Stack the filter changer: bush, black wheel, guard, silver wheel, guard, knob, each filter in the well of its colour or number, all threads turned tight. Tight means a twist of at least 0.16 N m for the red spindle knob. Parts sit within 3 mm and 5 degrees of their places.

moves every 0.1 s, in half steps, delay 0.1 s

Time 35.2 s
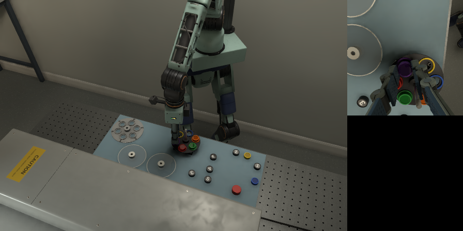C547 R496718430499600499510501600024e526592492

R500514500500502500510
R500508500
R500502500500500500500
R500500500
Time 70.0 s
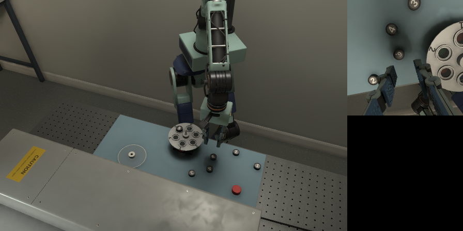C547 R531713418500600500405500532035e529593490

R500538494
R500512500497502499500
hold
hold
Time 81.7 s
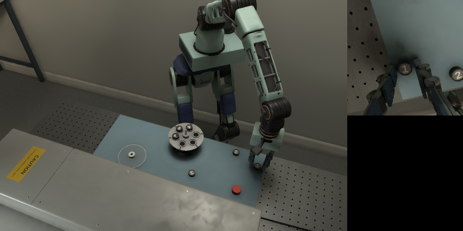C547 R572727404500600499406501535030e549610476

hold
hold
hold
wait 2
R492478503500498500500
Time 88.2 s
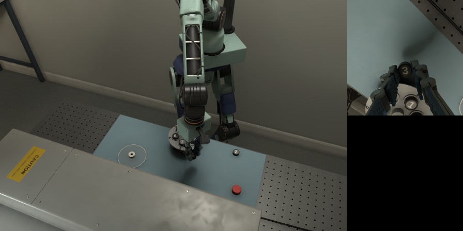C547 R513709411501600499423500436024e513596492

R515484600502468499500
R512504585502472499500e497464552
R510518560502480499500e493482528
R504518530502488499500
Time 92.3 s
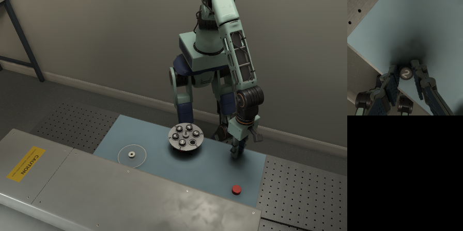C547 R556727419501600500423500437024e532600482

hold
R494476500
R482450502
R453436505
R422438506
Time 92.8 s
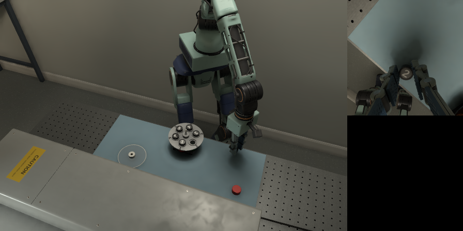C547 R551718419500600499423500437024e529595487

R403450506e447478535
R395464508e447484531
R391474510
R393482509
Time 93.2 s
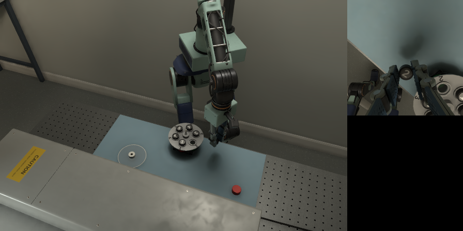C547 R529709421501600500423501437024e519591495

R407494506
R430502505
R463504504
R488502502
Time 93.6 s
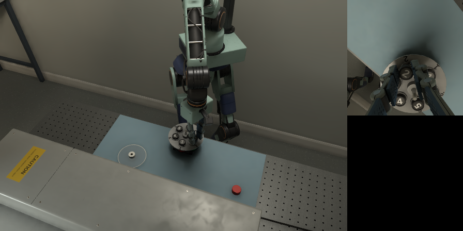C547 R513709422501600500423501437024e512591497

hold
hold
R500508500
R500518500
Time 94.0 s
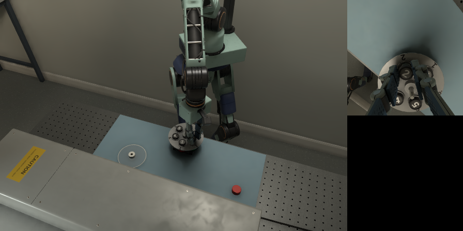C547 R513709423501600500423500437024e513591497

R502520499
R501514497500500500510
R500508500
hold
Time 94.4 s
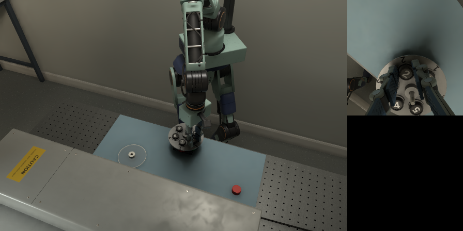C547 R513713422501600500423500437030e512593495

hold
hold
hold
R490480495500504500500
R475464488500506500500
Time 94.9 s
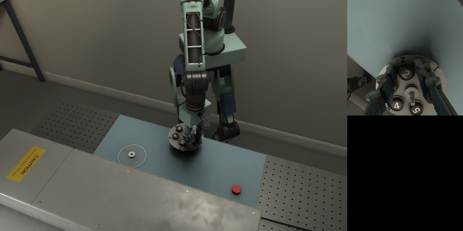C547 R513711422501600500422500438035e512592495

R446470478500508500500
R418486471500510500500
R403500470500512500500
R400508475500512500500
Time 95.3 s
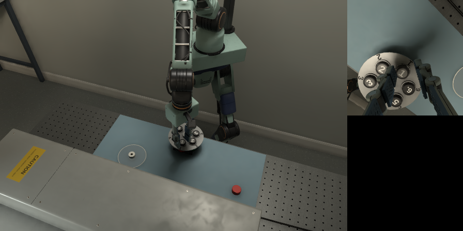C547 R500707417501600500418500442035e509594495

R399516484500512500500
R397520491500510500500
R398522499498510501500
R401526507498512501500
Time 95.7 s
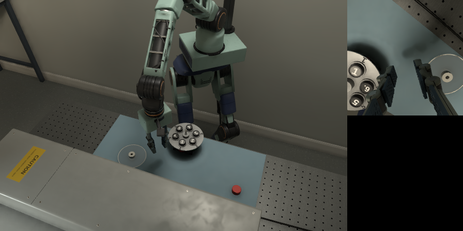C547 R478710414501600500414501449035e500602491

R403530514498512501500
R407536517501512502500
R427538516501510502500e461534503
R453536512498506501500e470526504
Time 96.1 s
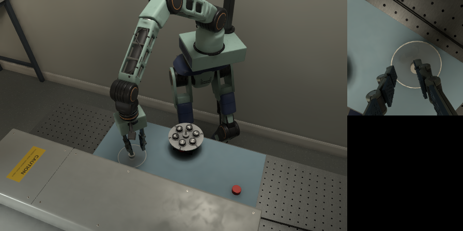C547 R456718418501600500409501458035e488612491

R475524508
hold
R500500500501500502500
hold
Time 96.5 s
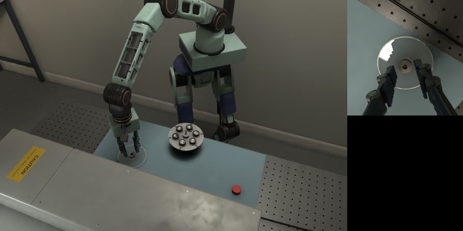C547 R453721419501600500409501459035e487614491

hold
R500514500
R501526502
R501530502
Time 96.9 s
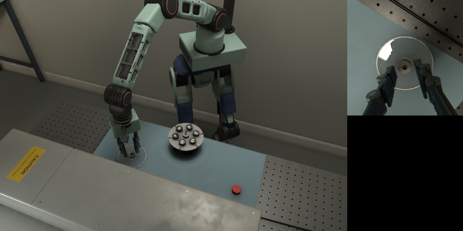C547 R453724419501600500409500459035e486615490

R500522500
hold
hold
R500500500500500500479
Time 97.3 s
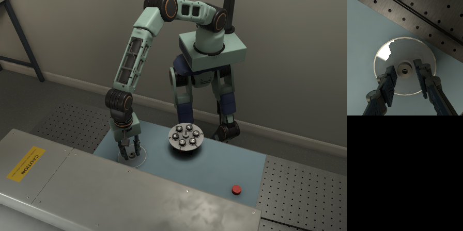C547 R453727419501600500409500459035e486617490

hold
R500500500
hold
hold
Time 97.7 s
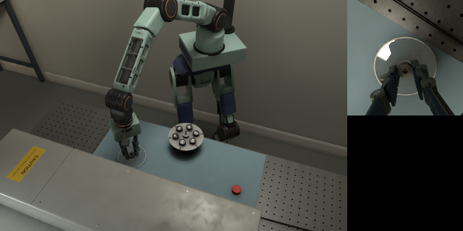C547 R453727419501600500409501459025e486617490

hold
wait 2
R504476501500504500500
R514452504500508500500
R537436509500510500500
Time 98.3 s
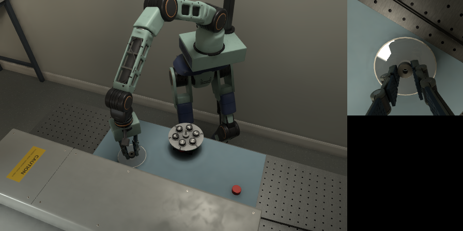C547 R454724419501600500408500461024e487613491

R560432513500512500500
R575436516500514500500
R580442519502514499500
R586452521501512497500
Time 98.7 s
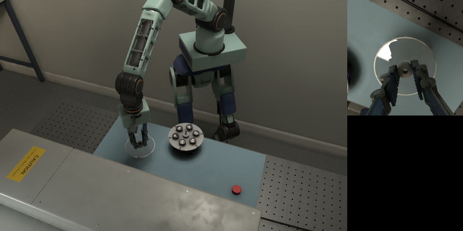C547 R467710422500600499405499470024e497599497

R590456522501512497500
R591462524502514499500
R593466523502514499500
R594474523502514499500
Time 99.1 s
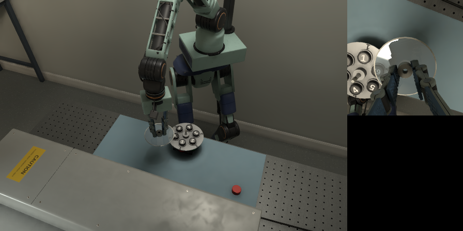C547 R484702426500600499402500478024e506591501

R594484523501514497500
R576502518499510498500
R553516512499508498500
R525516506
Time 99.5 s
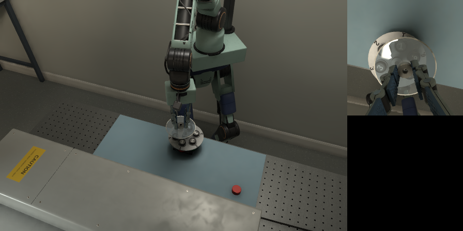C547 R504699431500600499401500488024e517584506

R507506502502502499500
hold
R500500500
hold
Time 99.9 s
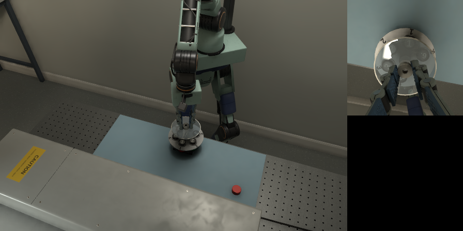C547 R506701432501600500401501490024e517584506

hold
R500508500e491502499
R500516500500498500500
R500520500500488500500
R500520500500476500500
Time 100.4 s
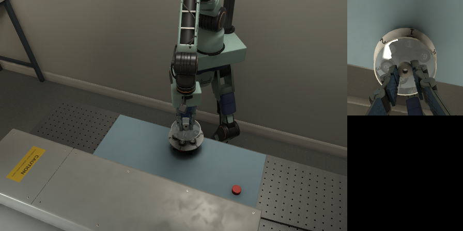C547 R506703432501600500401501488024e516585505

R500518500498472501500
R500518500500472500500
R500516500500472500500
R500516500500474500500
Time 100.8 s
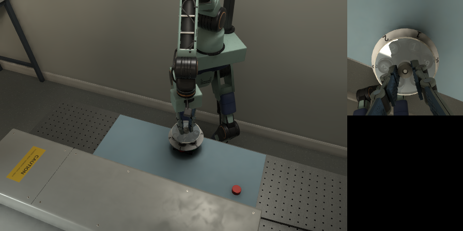C547 R506708432500600500406500465024e513587503

R500512500500484500500
R500510500500494500510
hold
hold
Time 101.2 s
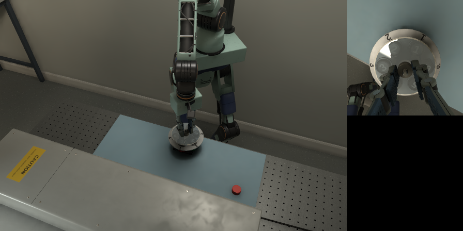C547 R506710431500600500409500458034e512587502

hold
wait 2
R509480490500494500500
R521464476500488500507
R542470450500482500500
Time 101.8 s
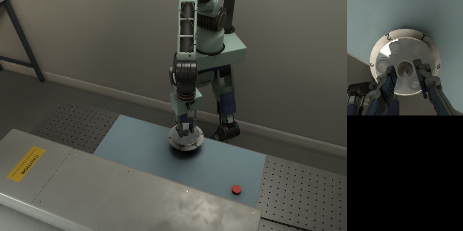C547 R507707430501600500410500455034e513587503

R559490427500480500500
R570504415500478500500
R574512413500478500500
R570518415500478500500
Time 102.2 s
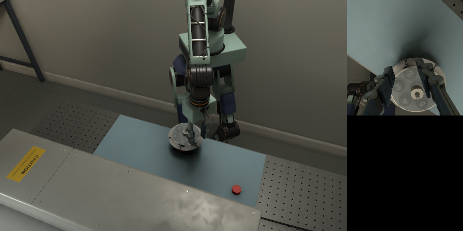C547 R520705414501600500418501442041e517595490

R570522415499478498500
R569526417497478499500
R569528417498478501500
R569536417498478501500
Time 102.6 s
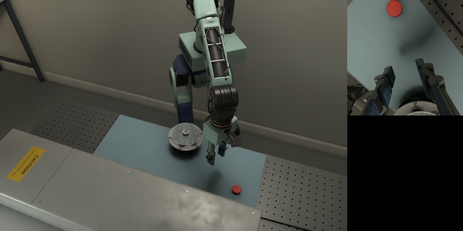C547 R536710396501600501429501429041e524611475

R564542421498480501500
R551544438497484499500
R534542457497486499500
R516526478
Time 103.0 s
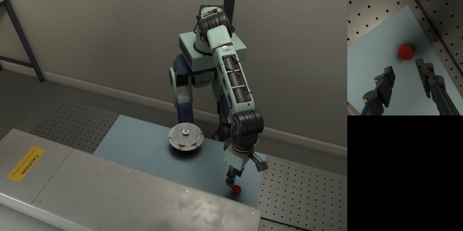C547 R548719382501600501440502420041e533631465

hold
hold
R497500499498500501500
R499504498
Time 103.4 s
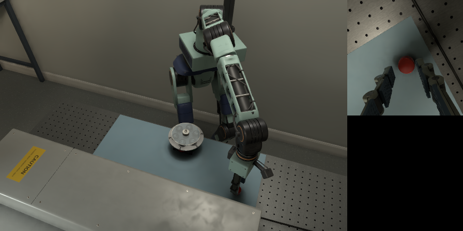C547 R549721380501600500442501419041e533632464

R499516498
R497532499
R497534499
R499522498
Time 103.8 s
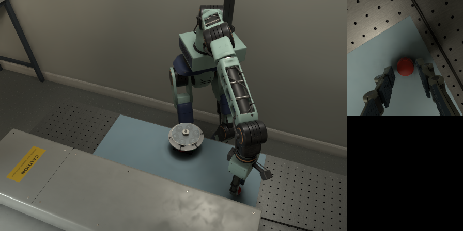C547 R549726380501600500442501419041e533634463

R500508500
hold
hold
R500500500500500500479
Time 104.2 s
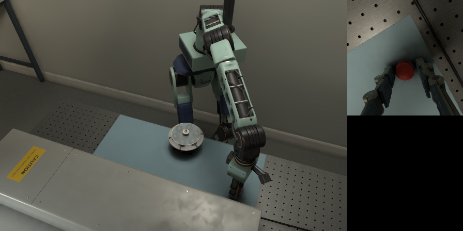C547 R549728380501600500442500419041e533635463

hold
hold
hold
hold
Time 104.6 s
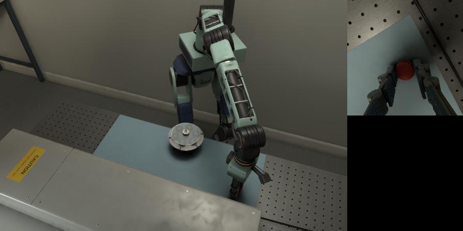C547 R549728380501600500442500419031e533635463

hold
hold
hold
R495478504500492500500
R489456512500482500500
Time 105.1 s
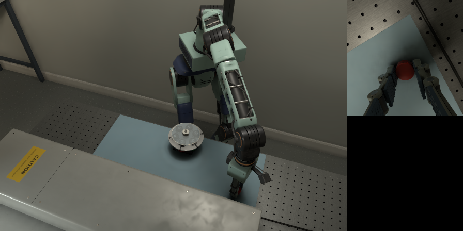C547 R549727380501600500442501418031e533635463

R473440532500474500500e462432530
R459440552500470500500
R447444562500470500500
R443452568502468499500
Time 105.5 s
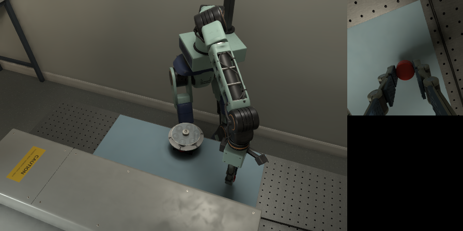C547 R542715388500600499459499409031e526621469

R442462571504468499500
R441464573502468499500
R441468573502468499500
R439470574503468501500
